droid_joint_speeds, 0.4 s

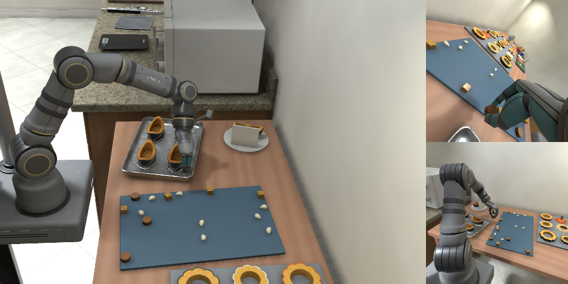R joints -25 24 -7 95 -32 78 123, 469 32 941, 1 0 -100, -6 -100 0, 9, tips 13 22 104, 13 52 106, 6 37 56. Torso joints 501. Base. Camera 412 -975 1746, 10 81 -58, 99 -9 5

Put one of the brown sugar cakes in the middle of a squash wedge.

[-0.32, 0.27, 0.14, -0.34, 0.22, 0.37, 0.47, 1.00, 0.000, 0.000, 0.000, 0.000, 0.000, 0.000, 0.000, 0.000, 0.000, 0.000, 0.000, 0.000, 0.000]
